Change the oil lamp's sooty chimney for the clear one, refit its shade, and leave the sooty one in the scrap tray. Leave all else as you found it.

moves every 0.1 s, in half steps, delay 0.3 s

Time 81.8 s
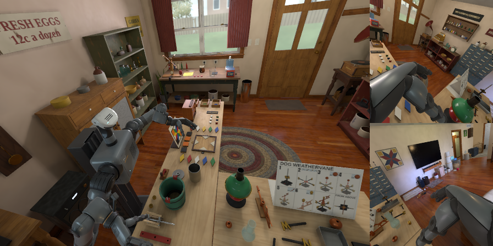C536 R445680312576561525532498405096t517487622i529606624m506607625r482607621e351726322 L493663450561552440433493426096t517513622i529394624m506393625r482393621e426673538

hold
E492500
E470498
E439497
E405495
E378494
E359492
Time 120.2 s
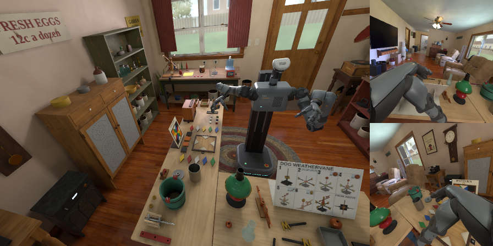C536 R558680526510561421401498486096t517487622i529606623m506607625r487540567e591689648 L679665456426564479492522597096t517513622i529394623m506393625r487460567e749722504

Le578436507
L500500502e576430513
L500500502e571424516
Le563420518
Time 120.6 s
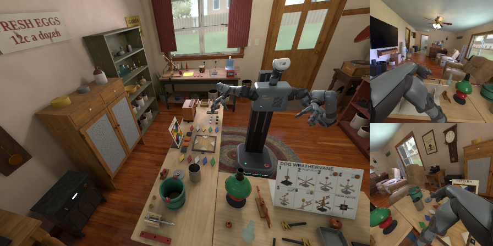C536 R558680526510561421401498486096t517487622i529606623m506607625r487540567e591689648 L679665455426564479492523597096t517513622i529394623m506393625r487460567e772707504

Le557418522
L500500500e549416526
L500502500502502500500e543414529
Le531414529
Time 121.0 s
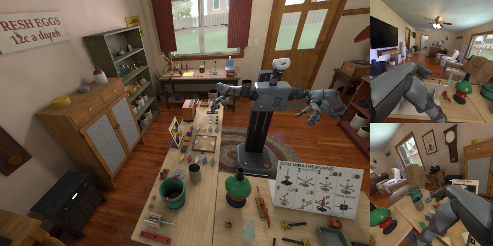C536 R558680526510561421401498486096t517487622i529606623m506607625r487540567e591689648 L679665456426563479492523597096t517513622i529394623m506393625r487460567e786690508

Le523418529
Le517426529
Le511428528
Le507438526
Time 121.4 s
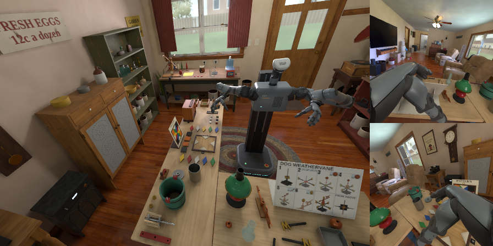C536 R558680526510561421401498486096t517487622i529606623m506607625r487540567e591689648 L679665456426564480492522597096t517513622i529394623m506393625r487460567e793671514

Le503448522
Le501454520
Le499462516
Le498466514
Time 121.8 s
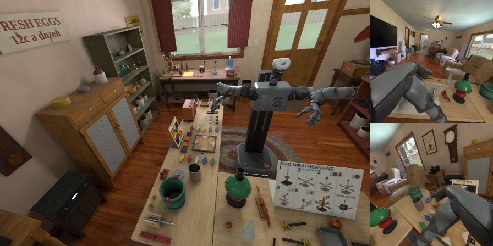C536 R558680526510561421401498486096t517487622i529606623m506607625r487540567e591689648 L679665456425563479492522597096t517513622i529394623m506393625r487460567e795658520

L500502500e498468514
Le498472512
Le496476510
hold
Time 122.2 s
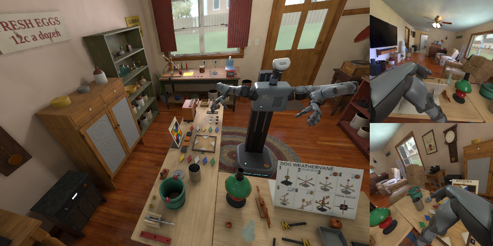C536 R558680526510561421401498486096t517487622i529606623m506607625r487540567e591689648 L679665456425563479492522597096t517513622i529394623m506393625r487460567e795650523

Le498490504
hold
hold
hold
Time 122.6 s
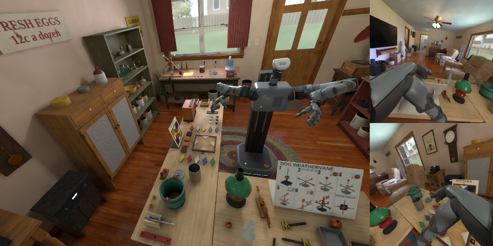C536 R558680526510561421401498486096t517487622i529606623m506607625r487540567e591689648 L679665456425563479492522597096t517513622i529394623m506393625r487460567e794646525

B502500499
B509500495
B520500489
B531499481
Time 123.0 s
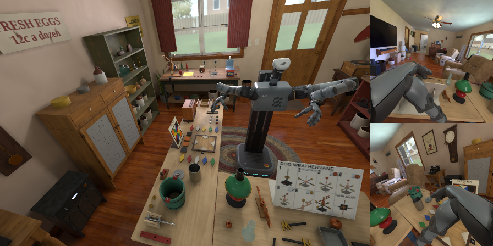C536 R558680526510561421401498486096t517487622i529606623m506607625r487540567e591689648 L679665456425563479492522597096t517513622i529394623m506393625r487460567e794646524

B541499473
L494504492 B549498469
R496502498 B556498468
B561498465
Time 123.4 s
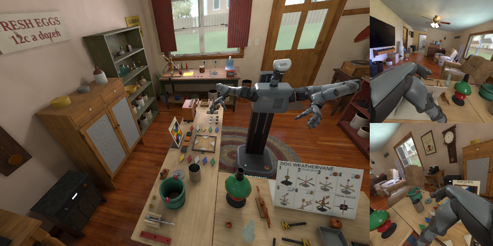C536 R553679520507560421401498490096t517487622i529606623m506607625r487540567e591689640 L671664444424563483496522597096t517513622i529394623m506393625r487460567e789646508

B565497465
B567497463
B567497464
L498500500 B564497467
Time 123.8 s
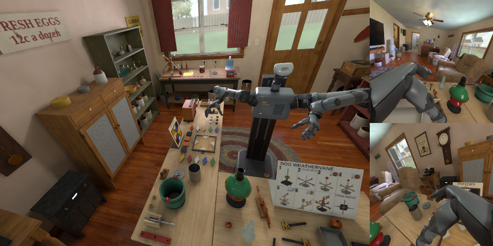C536 R542679510500560420400498499096t517487622i529606623m506607625r487540567e590689628 L653665424423563489505522597096t517513622i529394623m506393625r487460567e778646482

B560497468
B553498473
B546498478
R503498503 B537499482
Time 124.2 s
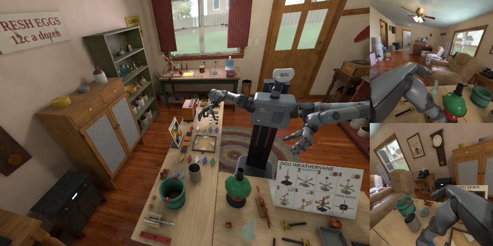C536 R525680497490561421401498511096t517487622i529606623m506607625r487540567e587689607 L624665398423563499517522596096t517513622i529394623m506393625r487460567e753646436

R504498501 L505498503 B528499486
R503498503 B517499493
R504498505
hold
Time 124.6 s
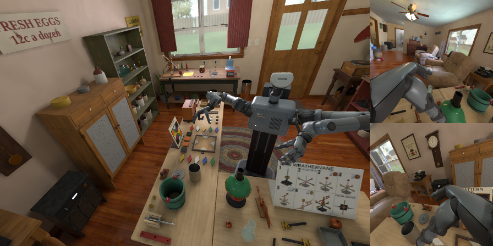C536 R515680490485561422401498517096t517487622i529606623m506607625r487540567e584689596 L608665385423563504523522595096t517513622i529394623m506393625r487460567e739646416

hold
hold
hold
hold
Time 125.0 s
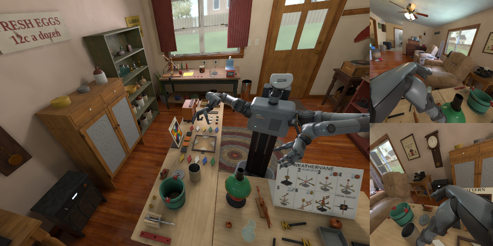C536 R515679490485560422402498517096t517487622i529606623m506607625r487540567e583689595 L608664385423563504523522595096t517513622i529394623m506393625r487460567e739646415

hold
hold
R500506487502494506500t500503501i500497501m500497500e487520491 Lt500497501i500503501m500503500 B500500500
R498516471504486513500t500508502i499492501m500491500e480542483 Lt500492502i499508501m500509500
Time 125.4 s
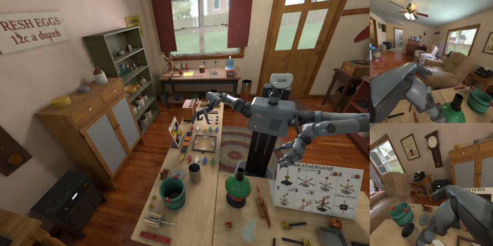C536 R514680489485561422402498517096t517487622i529606623m506607625r487540567e584689595 L607665384423563504523522595096t517513622i529394623m506393625r487460567e738646415

R496524457506480519500t500512502i499489501m500488500e474556474 Lt500488502i499511501m500512500
R494528452507476523500t500508501i499495500m500495500e475564470 Lt500490501i499512500m500512500
R495530447507474525500t500504500i500496500m500495500e475556470 Lt500489500i499511500m500512500
R497530447505474526500t500501500m500498500e479530479 Lt500498500i500501500m500501500
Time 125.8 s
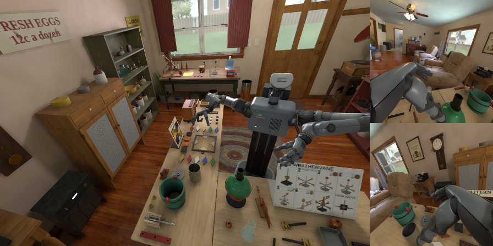C536 R514683484487561422401489508087t517495624i528597625m506599625r487540567e580696592 L608665385423563504523522595087t517505624i528403625m506401625r487460567e738646414

R499528446505474526500t500511501i500493501m500493500r500501498 Lt500488500i500505500m500506499r500499498
R497528447507474525500t500502500i500499500m500499500r500501500 Lt500498500i500502500m500503500r500499500
R495530447507474525500t500510501i500495501m500495500r500500498 Lt500498499
R495530447507474525500t500495499i500503499m500502500r500500501 Lt500496500i500503500m500504500
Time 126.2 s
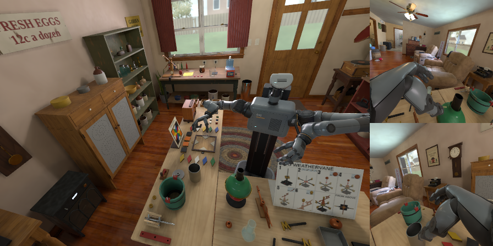C536 R514689472490563423405470488076t517501624i528593625m506594625r487540566e575704587 L608665385423563504523522595070t517496624i527410625m506410624r487460566e738646415

R497530447507474525500 Lt501485499i499508500m500508499r500500497
R499528446505474526500 Lt500501500i500499500m500499500r500501500
R499528446505474526500 Li500497500
R500528442507476523500e444456479
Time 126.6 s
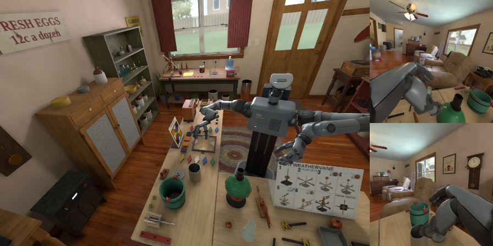C536 R513695462493565425415456470071t517504624i528592625m506592625r487540566e569701585 L608665385423563504523522595060t517491624i527414625m506415624r487459566e738646415

R510528428508476521500e432452466
R522526417509476518500e427468448
R537516412510486507500e435512435
R554502414508498493500e447546424
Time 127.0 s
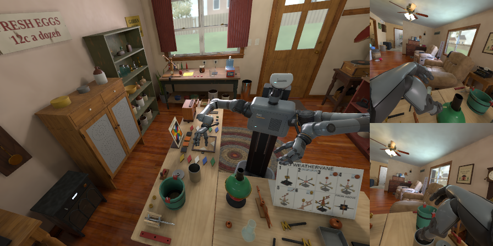C536 R513702450495568427432444453078t517500624i528594624m506594625r487541567e558694582 L608665385423563504523522595063t517493624i527413625m506413624r487460566e738646415

R564486425507510481500
R568478439507520473500
R565474450504524472500
R559472458502524472500
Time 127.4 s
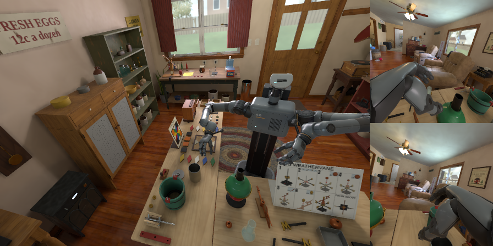C536 R522705431500573432437447443078t517500624i528594624m506594625r487541567e544695568 L607665385423563504523522595064t517493624i527413625m506413624r487460566e738646415

R556474463504522472500e468520403
R556476465504522470500e474518395
R556476465504524470500e478510388
R556474463504524472500e483504384
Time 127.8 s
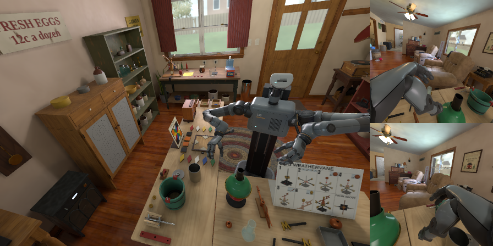C536 R536699420504575434419464454078t517500624i528594624m506594625r487541567e535702549 L608665385423563504523522595064t517493624i527413625m506413624r487460566e738646415

R558474462504522472500e491494382
R555476465504520472500e490472395
R546480472504516478500e489460420
R532486480504512484500e493462446
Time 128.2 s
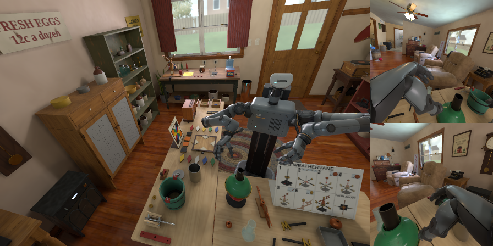C536 R550694412510575435405487471078t517500624i528594624m506594625r487541567e530705518 L608665385423563504523522595064t517493624i527413625m506413624r487460566e738646414

R516492491502508491500e496478472
hold
hold
hold
